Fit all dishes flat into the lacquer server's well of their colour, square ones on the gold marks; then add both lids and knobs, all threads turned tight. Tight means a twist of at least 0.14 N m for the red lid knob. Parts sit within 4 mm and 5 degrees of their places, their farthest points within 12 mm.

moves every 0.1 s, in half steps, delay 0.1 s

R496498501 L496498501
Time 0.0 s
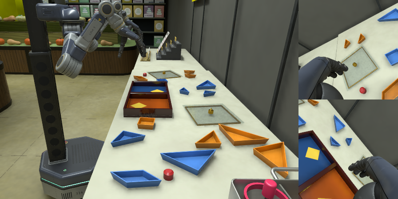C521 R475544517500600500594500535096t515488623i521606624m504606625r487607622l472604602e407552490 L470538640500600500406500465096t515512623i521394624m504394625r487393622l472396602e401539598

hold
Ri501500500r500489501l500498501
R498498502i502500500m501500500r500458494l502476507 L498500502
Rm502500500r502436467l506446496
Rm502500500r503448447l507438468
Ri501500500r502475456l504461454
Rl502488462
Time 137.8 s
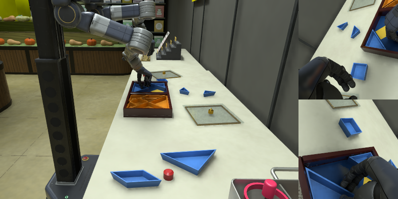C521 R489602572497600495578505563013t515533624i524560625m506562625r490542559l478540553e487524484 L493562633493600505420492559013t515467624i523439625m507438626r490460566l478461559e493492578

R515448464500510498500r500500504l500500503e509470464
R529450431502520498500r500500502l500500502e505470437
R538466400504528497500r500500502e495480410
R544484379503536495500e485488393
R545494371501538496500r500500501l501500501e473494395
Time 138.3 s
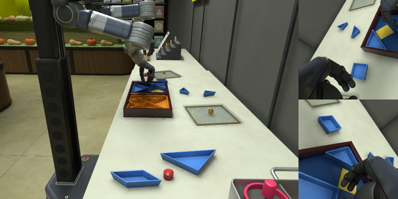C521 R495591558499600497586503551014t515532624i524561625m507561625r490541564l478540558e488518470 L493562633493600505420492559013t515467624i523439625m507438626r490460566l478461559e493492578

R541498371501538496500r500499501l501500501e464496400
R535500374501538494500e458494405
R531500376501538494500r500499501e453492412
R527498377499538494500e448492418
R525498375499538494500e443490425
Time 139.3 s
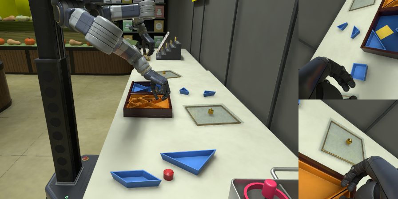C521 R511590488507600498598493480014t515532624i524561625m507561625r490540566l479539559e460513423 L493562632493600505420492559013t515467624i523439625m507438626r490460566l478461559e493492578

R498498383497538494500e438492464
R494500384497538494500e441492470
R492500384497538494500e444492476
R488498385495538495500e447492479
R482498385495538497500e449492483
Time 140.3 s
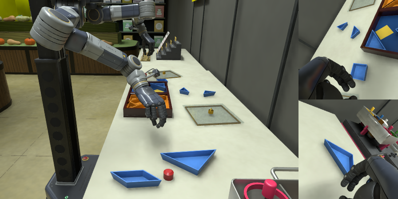C521 R505590422510598485558482420014t515532624i524561625m507561625r490540566l479539559e427508409 L493561632493600505420491559013t515467624i523439625m507438626r490460566l478461559e493492578

R458498391494538497500e471498498
R454498391494538497500e469500498
R453500395496538499500e474504500
R454504405496534499500e480506501
R459508421494528499500e488510502
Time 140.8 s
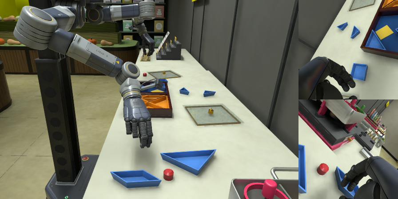C521 R493590391506597478524477406014t515532624i524561625m507561625r490540566l479539559e417508409 L493561632493600505420491559013t515467624i523439625m507438626r490460566l478461559e493492578

R471518450496518499500e496516503
R485522476498510500500e502514502
R493514493
R498504500
hold
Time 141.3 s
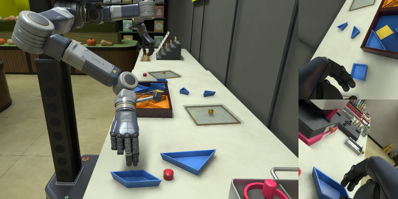C521 R486595377502597475509474404014t515532624i524561625m507561625r490540566l479539559e415511409 L493562632493600505420491559013t515467624i523439625m507438626r490460566l478461559e493492578

hold
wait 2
R499498504
R499496506 L499500504
hold
hold
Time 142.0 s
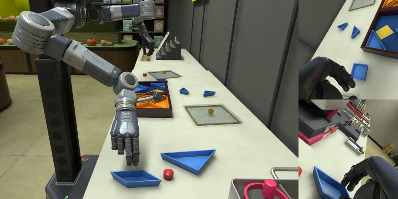C521 R486595378502597474509474404014t515532624i524561625m507561625r490540566l479539559e415511409 L493561633493600505420491559013t515467624i523439625m507438626r490460566l478461559e493492578

hold
Re490518503
Re471550512
Re461572522
Re464580529
Re469580535
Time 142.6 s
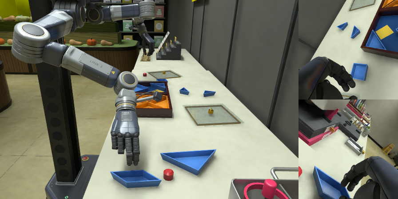C521 R486594378502597475510474404014t515532624i524561625m507561625r490540566l479539559e410520412 L493561633493600505420491559013t515467624i523439625m507438626r490460566l478461559e493492579

Re475578540
Re482576545
Re489576550
Re496572555
Re502568558
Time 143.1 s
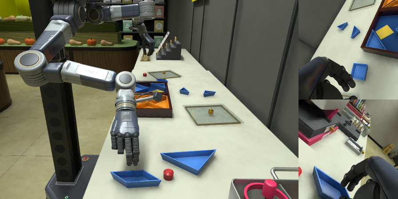C521 R486594378502597475509475404014t515532624i524561625m507561625r490540566l479539559e404542423 L493562633493600505420491559013t515467624i523439625m507438626r490460566l478461559e493492579

Re509564561
Re515560563
Re521552562
Re524546559
Re526540557
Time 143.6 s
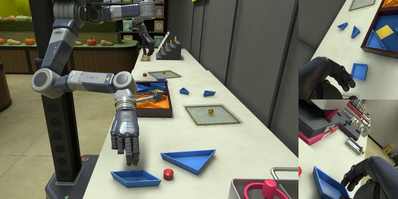C521 R486594378502597475509475404014t515532624i524561625m507561625r490540566l479539559e406559440 L493561633493600505420491559013t515467624i523439625m507438626r490460566l478461559e493492579

Re520526542
hold
hold
hold
R498514498
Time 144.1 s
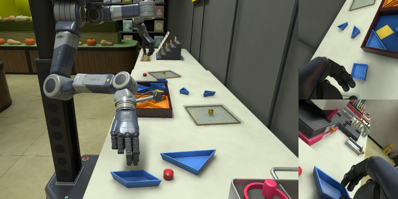C521 R486595378502597474510474404014t515532624i524561625m507561625r490540566l479539559e410565449 L493562633493600505420491559013t515467624i523439625m507438626r490460566l478461559e493492579

R498528498
R498534500
R500532502
R500526502
R498520500
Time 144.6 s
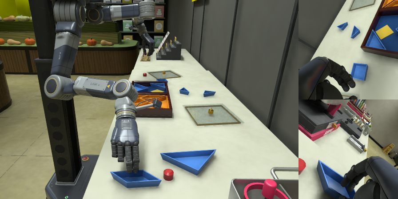C521 R486602378502597474509474404014t515532624i524561625m507561625r490540566l479539559e411566451 L493562633493600505420491559013t515467624i523439625m507438626r490460566l478461559e493492579

R498514500
R498506500
R498502500
hold
R498498502
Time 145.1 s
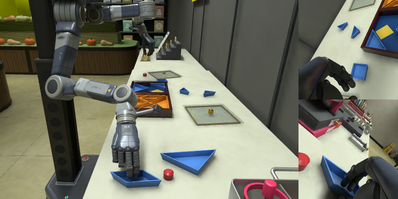C521 R486605378502597474509474404014t515532624i524561625m507561625r490540566l479539559e411566452 L493562633493600505420491559013t515467624i523439625m507438626r490460566l478461559e493492579

hold
Rt500504500i500496500m500497501
Rt500505500i500495500m500496501
Rt500505500i500495500m500495500
Rt500505500i499494500m500494500
Rt500504500i499494500m500494500
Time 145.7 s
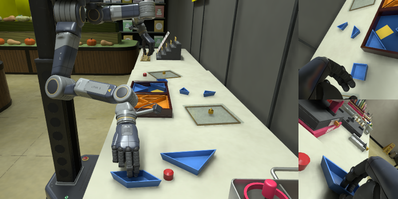C521 R486605378502597474509474404005t515537624i524556626m507557625r490540566l479539559e411566452 L493562633493600505420491559013t515467624i523439625m507438626r490460566l478461559e493492579

Rt500504500i500495500m500495500
Rt501507498i499496498m499496498
Rt503523490i497489495m499490494r500500498l500500498
Rt505537479i495483491m498483489r500500497
Rt506540476i495480490m498481488l501500497
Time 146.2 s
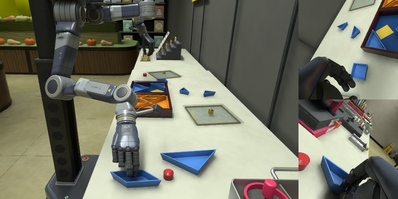C521 R486605378502597474509474404000t515540624i524553625m507553625r490540565l479539558e411566452 L493562633493600505420491559013t515467624i523439625m507438626r490460566l478461559e493492579

Ri494479489m497480487r500500497
Ri493480490r500500497l501501498
Rl500500498
Ri495479489r500500497l500500498
R498496500
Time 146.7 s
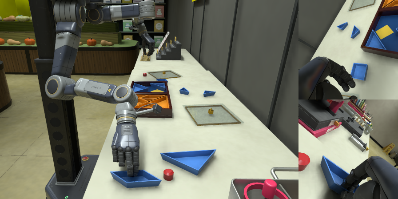C521 R486605378502597474509474404000t515541624i523553625m507553625r490540561l479540555e411566452 L493562633493600505420491559013t515467624i523439625m507438626r490460566l478461559e493492579

R498478500r500501497l500501498
R501454504
R511436519500492500500e496492486
R527432537500482500500r500501498l500501498e496492486
R547444562500468500500e499498496
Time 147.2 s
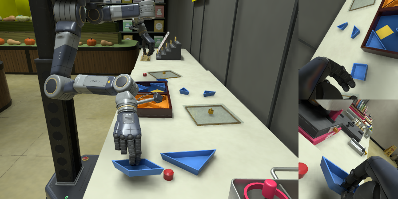C521 R488595381504597474514474404000t515541624i523552625m507553625r490541558l478541553e411565450 L493561633493600505420491559013t515467624i523439625m507438626r490460566l478461559e493492579

R563464586500458500500e501504504
R564482596500454500500r500502499e499506510
R562492600500452500500e498506512
R559496601500452498500e497504510
R552498600500452498500e499502504
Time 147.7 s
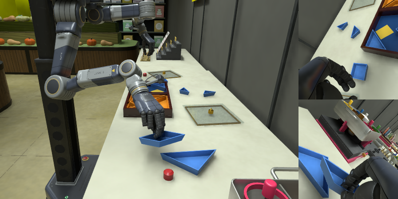C521 R506588405513597478551474418000t515541624i523552625m507553625r490543556l478542551e410566452 L493562633493600505420491559013t515467624i523439625m507438626r490460566l478461559e493492579

R548500598502452500500e498500500
R542500601502452500500e501498496
R538498602500452500500e501494490
R533498602500452498500e503492481
R529498603502452498500e505490477
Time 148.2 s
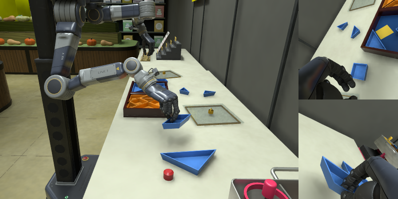C521 R519588434522597486583474450000t515541624i523552625m507553625r490543556l478542551e410566452 L493561633493600505420491559013t515467624i523439625m507438626r490460566l478461559e493492579

R524498602502452500500e512486472
R519498604500452500500e516484469
R513500605500452500500e520482467
R508500604502452500500e526480466
R505498604502454500500e533478465
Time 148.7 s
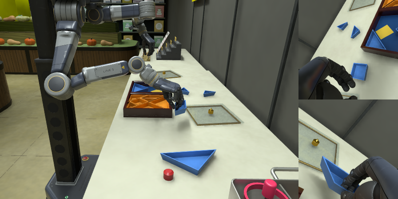C521 R526588463526597497596474492000t515541624i523552625m507553625r490543556l478542551e413562444 L493562633493600505420491559013t515467624i523439625m507438626r490460566l478461559e493492579

R501498607500454500500
R495498608500452500500
R489500609502452500500
R485498609502452500500
R481498610502452500500e566468481
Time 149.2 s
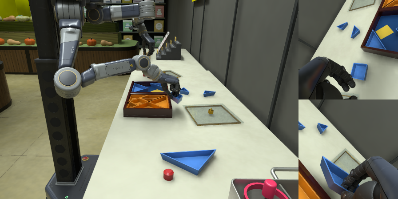C521 R525588494524597509590474536000t515541624i523552625m507553625r490543556l478542551e424556436 L493562633493600505420491559013t515467624i523439625m507438626r490460566l478461559e493492579

R477498612500452498500e571468486
R471498611500452498500e574470498
R465498612502452500500e578470507
R461500614502454500500e583470517
R458500615500454500500e585470531
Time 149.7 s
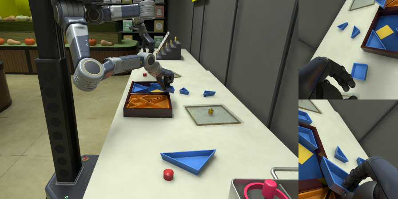C521 R518588526517597519564474573000t515541624i523552625m507553625r490543556l478542551e444548434 L493562633493600505420491559013t515467624i523439625m507438626r490460566l478461559e493492579

R452498616500452500500
R446498617502452500500
R442498617502452500500
R439498616502454500500
R440500605500460500500
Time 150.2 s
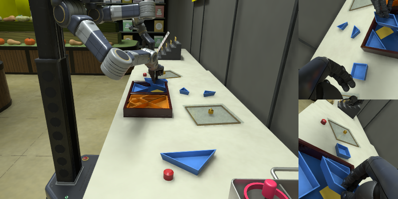C521 R504588559507597525524474594000t515541624i523552625m507553625r490543556l478542551e467541447 L493562633493600505420491559013t515467624i523439625m507438626r490460566l478461559e493492579

R447504586500466500500e542492573
R462512558502476500500e524498553
R478516531502486500500
R490512512
hold
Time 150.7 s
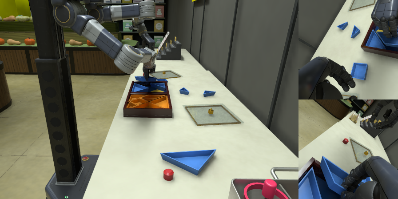C521 R493591577500597525501475597000t515541624i523552625m507553625r490543556l478542551e476539464 L493562633493600505420492559013t515467624i523439625m507438626r490460566l478461559e493492579

hold
Rt505538478m497479487
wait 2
R497498496
R497498494
R495500497
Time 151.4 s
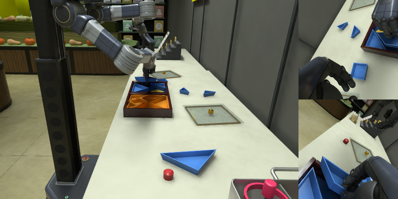C521 R493591577500597526501474597000t515541624i523552625m507553625r490543556l478542551e476540464 L493562633493600505420492559013t515467624i523439625m507438626r490460566l478461559e493492579

hold
hold
hold
R500512498504500501500
R500524498506500501500
R498530498506502501500
